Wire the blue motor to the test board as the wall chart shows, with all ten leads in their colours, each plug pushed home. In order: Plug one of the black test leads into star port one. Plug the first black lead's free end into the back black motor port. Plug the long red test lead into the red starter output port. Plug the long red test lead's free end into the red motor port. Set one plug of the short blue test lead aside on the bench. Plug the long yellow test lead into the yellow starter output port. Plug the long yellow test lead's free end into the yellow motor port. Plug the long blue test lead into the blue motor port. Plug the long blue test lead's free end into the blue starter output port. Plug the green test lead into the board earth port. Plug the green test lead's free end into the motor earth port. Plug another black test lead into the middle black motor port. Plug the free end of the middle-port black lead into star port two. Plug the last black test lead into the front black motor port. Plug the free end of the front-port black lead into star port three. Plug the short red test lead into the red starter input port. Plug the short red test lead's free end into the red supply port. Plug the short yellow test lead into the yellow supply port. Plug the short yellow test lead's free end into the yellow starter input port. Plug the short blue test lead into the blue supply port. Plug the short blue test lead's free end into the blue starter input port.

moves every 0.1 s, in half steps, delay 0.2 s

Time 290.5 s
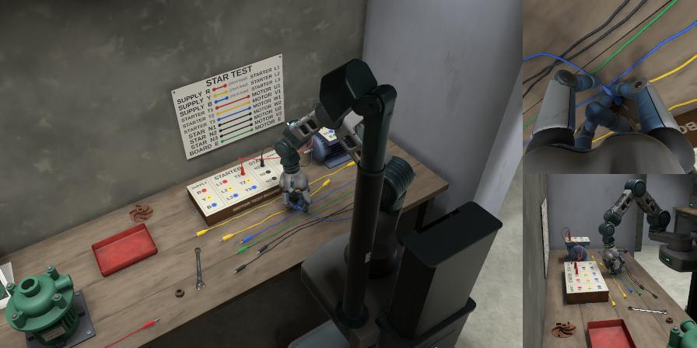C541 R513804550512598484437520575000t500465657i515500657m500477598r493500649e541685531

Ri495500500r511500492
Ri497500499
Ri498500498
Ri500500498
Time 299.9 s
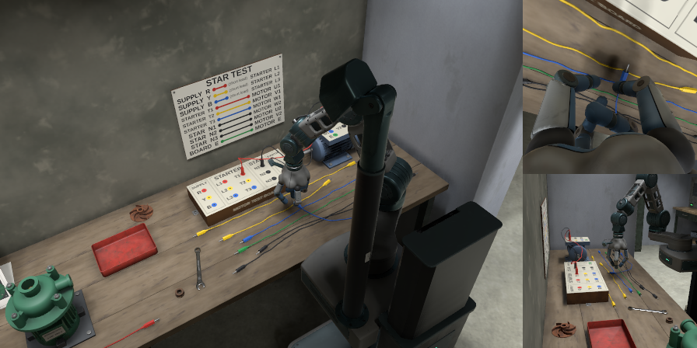C541 R510790545500600500600500508000t500465657i519500657m500477598r480500657e551672518

R500500500500514500500
R498500499500512500500
R500500500500512500500
R500500500500512500500
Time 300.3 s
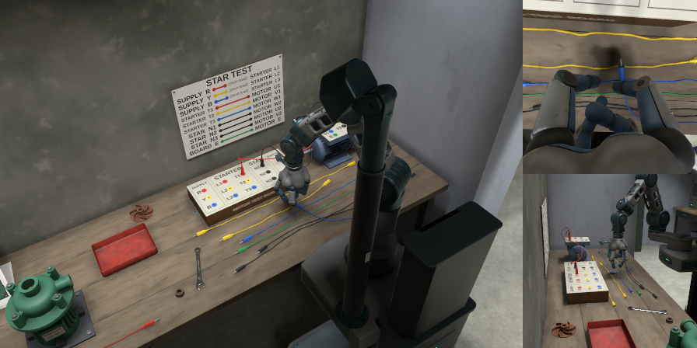C541 R510790545500600500598500478000t500465657i519500657m500477598r480500657e550672518

R500500500500512500500
R500498500500512500500
R500498500500512500500
R500500500500512500500
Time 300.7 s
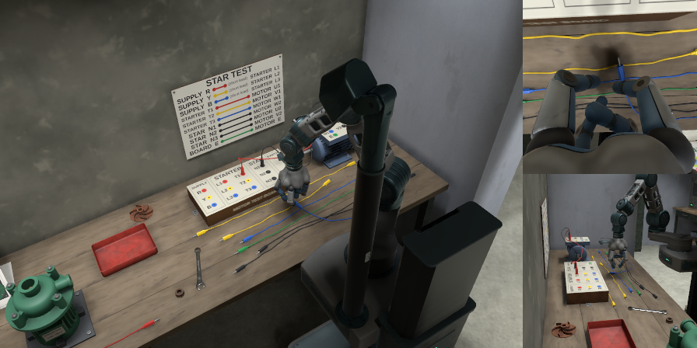C541 R510790545500600500595500469000t500465657i519500657m500477598r480500657e550672518

R500500500500512500500
R502500501500512500500
R502500510500512500500e491492505
R501500511500512500500e469480506
